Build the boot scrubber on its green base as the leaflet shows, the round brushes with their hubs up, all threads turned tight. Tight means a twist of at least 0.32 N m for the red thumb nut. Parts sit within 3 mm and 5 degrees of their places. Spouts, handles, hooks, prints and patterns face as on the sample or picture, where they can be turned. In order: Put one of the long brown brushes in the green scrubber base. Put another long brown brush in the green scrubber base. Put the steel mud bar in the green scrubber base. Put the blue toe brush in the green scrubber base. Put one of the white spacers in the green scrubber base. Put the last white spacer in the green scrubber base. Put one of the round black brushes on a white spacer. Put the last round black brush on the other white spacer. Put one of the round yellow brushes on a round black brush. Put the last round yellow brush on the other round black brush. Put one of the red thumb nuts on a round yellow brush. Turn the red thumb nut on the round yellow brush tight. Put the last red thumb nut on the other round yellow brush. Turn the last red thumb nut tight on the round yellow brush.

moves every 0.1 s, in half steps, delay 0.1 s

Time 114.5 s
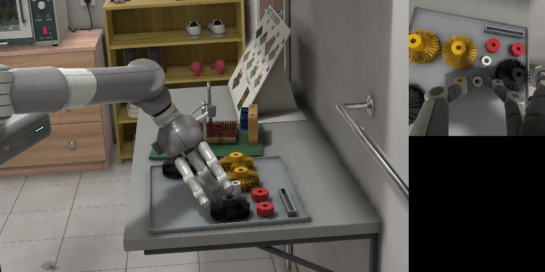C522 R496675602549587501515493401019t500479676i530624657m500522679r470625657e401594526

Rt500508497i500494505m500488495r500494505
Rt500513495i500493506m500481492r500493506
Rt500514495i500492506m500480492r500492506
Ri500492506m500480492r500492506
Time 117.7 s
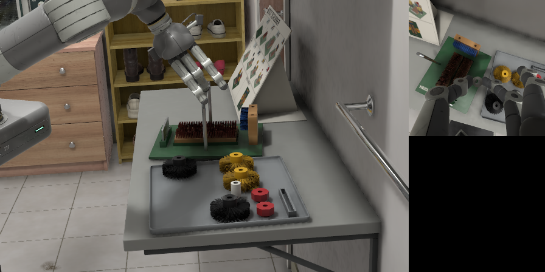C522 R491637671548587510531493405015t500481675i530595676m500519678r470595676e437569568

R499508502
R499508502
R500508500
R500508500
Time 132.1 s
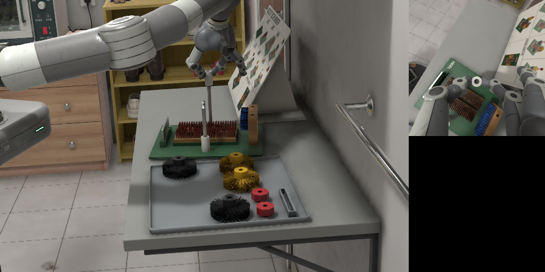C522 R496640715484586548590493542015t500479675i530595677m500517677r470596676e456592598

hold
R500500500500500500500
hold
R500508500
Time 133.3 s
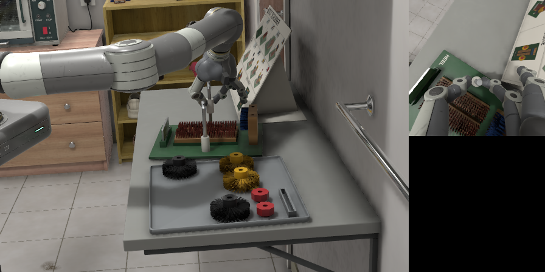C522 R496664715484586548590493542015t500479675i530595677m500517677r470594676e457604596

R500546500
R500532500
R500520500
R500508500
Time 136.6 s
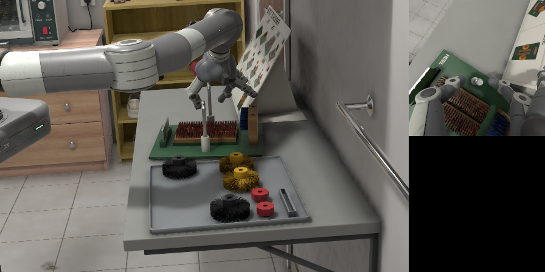C522 R496660715484586548591493542058t500459676i530624657m500540678r470624657e457603596

R499412493497510501500e493458495
R501418472497518501500
R503430449497522501500
R504450421497524501500
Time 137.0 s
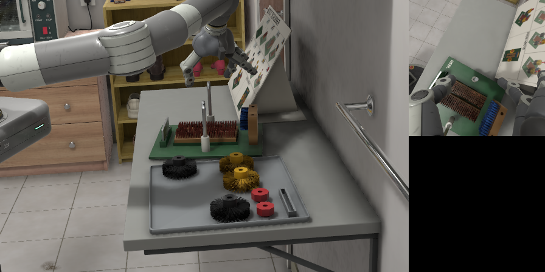C522 R496642712488587548594494535094t500440676i530624657m500558678r470624657e455593594

R505470404497522501500e470478419
R506486396497520501500e465492415
R505498393497516501500e463498416
R505508393497514501500e459502419
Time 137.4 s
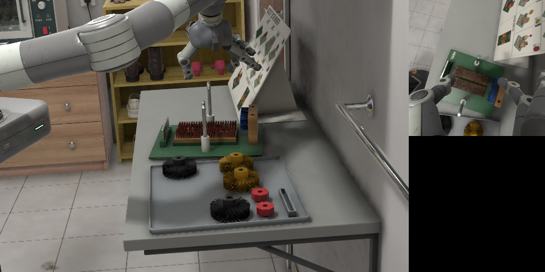C522 R498634692496588548598494518095t500440676i530624657m500558678r470624657e448587576

R507512394499514502500e459506425
R506516396499516502500e455508428
R506516396497516501500e452508431
R504516395497516501500e448508434
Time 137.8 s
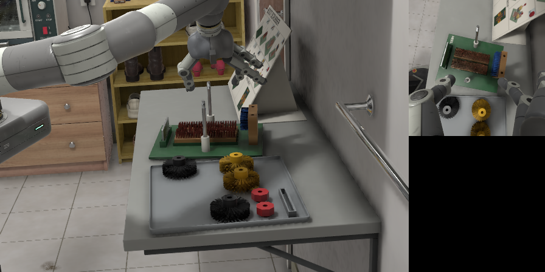C522 R499636669502588548600495506095t500440676i530624657m500558678r470624657e438589558

R504518395499516502500e446504439
R504518395499516502500e444508443
R506516396499518502500e444510447
R506516396499518502500e445510452
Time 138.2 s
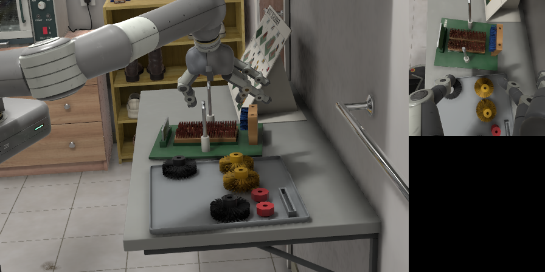C522 R500640645507588547600495493095t500440676i530624657m500558678r470624657e426591543

R505518393499516502500e445508456
R505518393500516500500e440512457
R506516396500516500500e444512463
R506520396500516500500e448510469
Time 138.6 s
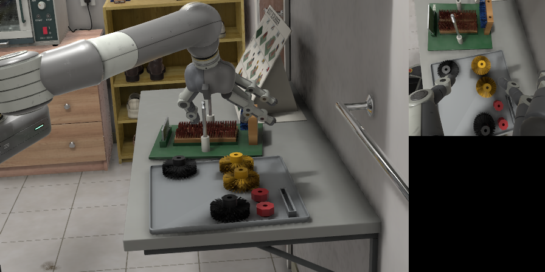C522 R502644621513588546598496480095t500440676i530624657m500558678r470624657e413594532

R506524396500514500500e451512472
R505528398500514500500e454514476
R506534400500516500500e453518477
R505546408502520501500e455528478
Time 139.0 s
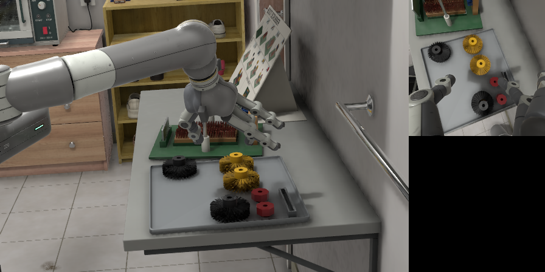C522 R504649598518588545595496469095t500440676i530624657m500558678r470624657e402597526

R504558417502522501500e460538481
R503562438503522499500e463538484
R501562463503520499500e474542489
R499546482500514500500
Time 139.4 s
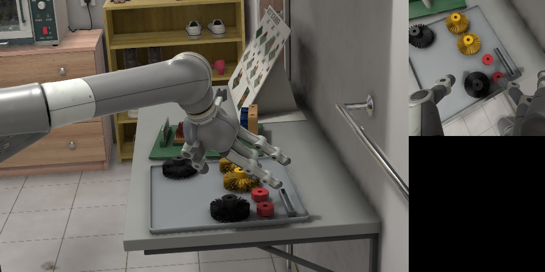C522 R505661580525586543589497454095t500440676i530624657m500558678r470624657e393605521

R500530496500508500500
R500516500
hold
hold
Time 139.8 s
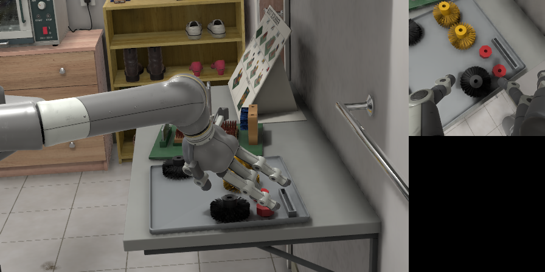C522 R505669578528586542585498448095t500440676i530624657m500558678r470624657e390610521

hold
R500506500e498508499
R500514500e500512500
R499520502e500512500
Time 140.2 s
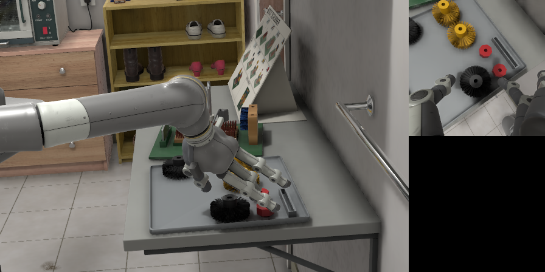C522 R505670578529586542585497448095t500440676i530624657m500558678r470624657e390610521

R499524502498500499500
R499530502
R500528500
R500522500e502516501
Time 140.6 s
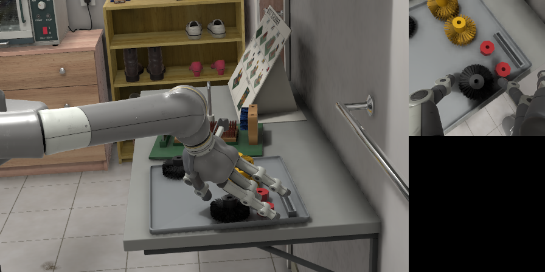C522 R505676578529586541585497448095t500440676i530624657m500558678r470624657e390613521

R500514500e499514502
R500506500
hold
R498504499
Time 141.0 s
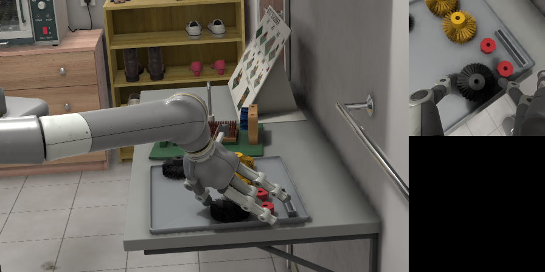C522 R505678578529586541585497448095t500440676i530624657m500558678r470624657e390615521

hold
Rt500505500m500496500
Rm500490500
Rm500495500
Rm500495500
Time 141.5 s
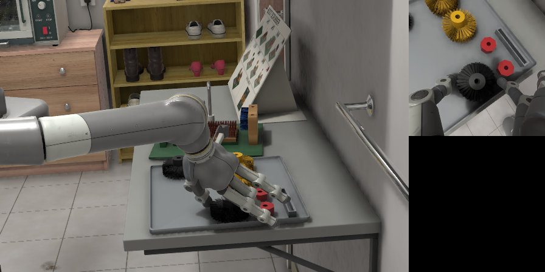C522 R505678578529586541585497448089t500442676i530624657m500554678r470624657e390615521

Rm500497500
Rt500502500
Rt500504500m500499500
Rt500506499i500498502m500490499r500498502
Rt500513499i500494505m500479497r500494505
Rt500518498i500493506m500469494r500493506
Rt500518498i500492506r500492506
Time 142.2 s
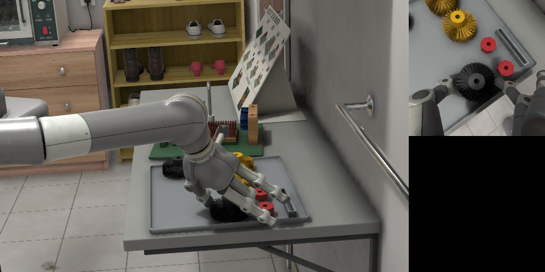C522 R505678578529586541585497448080t500445676i530622659m500549678r470622659e390615521

Rt500521497i500492506m500470494r500492506
R500498500t500519498i500492506m500473495r500492506
R500488500t500518498i500492505m500474495r500492505
R499476502t500516498i500492505m500476496r500492505
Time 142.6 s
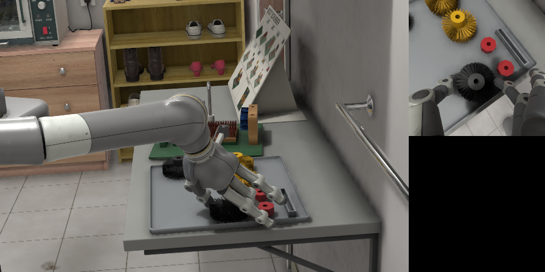C522 R505678578529586541585497448078t500446676i530613666m500548678r470613667e390615521

R499460506t500515499i500492505m500477497r500492505
R498446514i500492505r500492505
R494438539500502500500i500492504m500478497r500493504e506472501
R491438566i500493503r500496502e514478504
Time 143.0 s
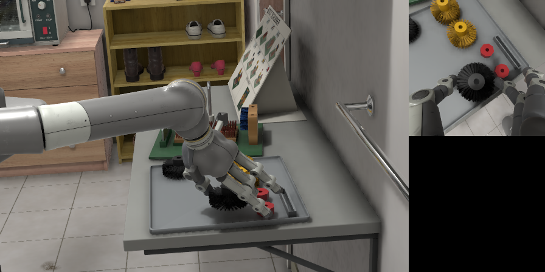C522 R505670579529586541585497448079t500446676i530603672m500548678r470603673e390610521

R490444583i500494502
R489450591500502500500i500496502r500498500
R487456595
R487458595r500497501e535482515
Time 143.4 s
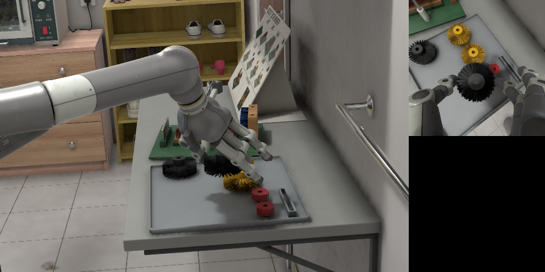C522 R502658596530587540584497446079t500446676i530595676m500548678r470598675e395604522

R486462597e541484520
R486464597502500501500m500476496r500498501e541480520
R485462598t500520498m500471495e546476524
R486464597m500470494e549478528
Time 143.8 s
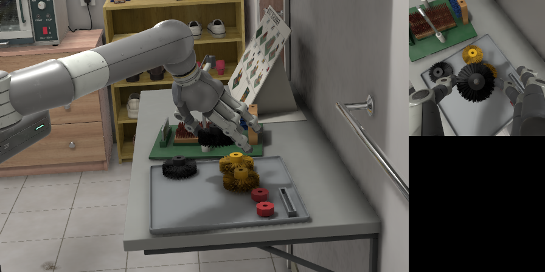C522 R499649618530587540584497445079t500446676i530594676m500548678r470596676e403598526

R488466597500502500500m500469494e555476535
R487466599t500521497
R485468600503500499500
R485470598503500499500
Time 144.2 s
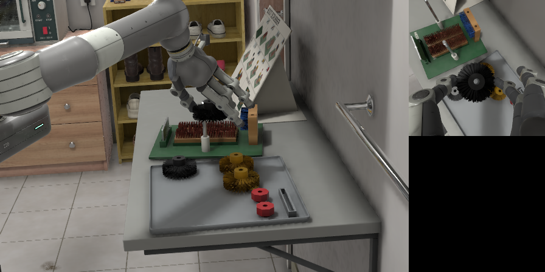C522 R496641640530587540583497444079t500446676i530594677m500548678r470595676e415592534

R486474597e557478553
R486482597e557484555
R489498580500502500500e546488549
R491512560e536498538
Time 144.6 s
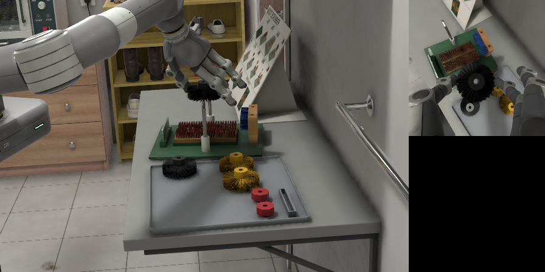C522 R493636661530586540583497444079t500446676i530594677m500548678r470595676e428586546

R494520534
R496520514503500499500
R499512502
hold
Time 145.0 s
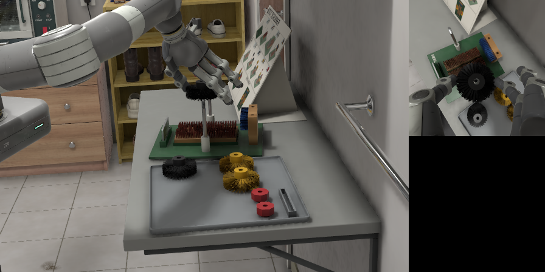C522 R491639670531586540582497443079t500446676i530594677m500548678r470595676e433587551

hold
hold
R500502500
R500506500
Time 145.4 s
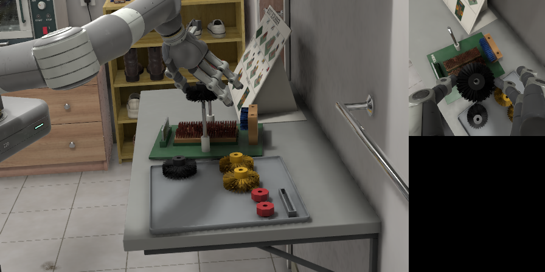C522 R491640670531586540582497443079t500446676i530594677m500548678r470595676e433587551

R500510500
R500510500
R500508500
R500508500
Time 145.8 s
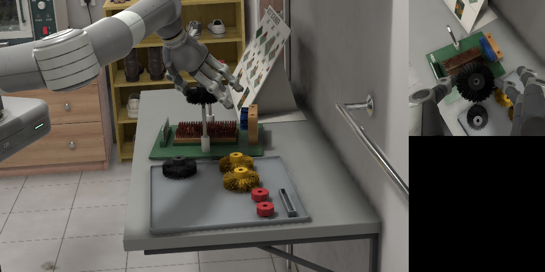C522 R491642670531586540582497443079t500446676i530594677m500548678r470595676e433588551

R500508500
R500508500
hold
hold
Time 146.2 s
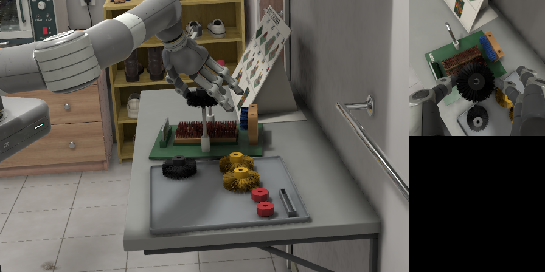C522 R492644670531586540582497443079t500446676i530594677m500548678r470595676e433589551

hold
R499508497e499510502
R499520497e501516503
R500536500e504520502
R500552500500502500500e506526501
